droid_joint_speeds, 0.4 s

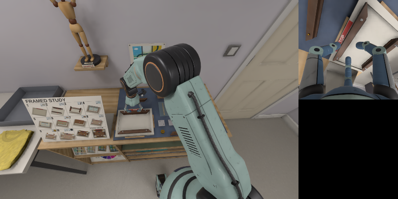R joints -30 42 92 -3 42 -147, 467 279 86, -1 0 -100, -100 0 1, 46, tips 0 -31 147, 26 15 147, -27 16 146. Torso joints 312. Base. Camera 44 205 737, 60 -4 -80, -7 -100 0

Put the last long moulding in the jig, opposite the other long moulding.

[-0.07, 0.15, -0.02, -0.27, -0.12, 0.27, 0.68, 0.000, 0.000, 0.000, 0.000, 0.000, 0.000, 0.000, 0.000, 0.000, 0.000, 0.000, 0.000, 0.000]
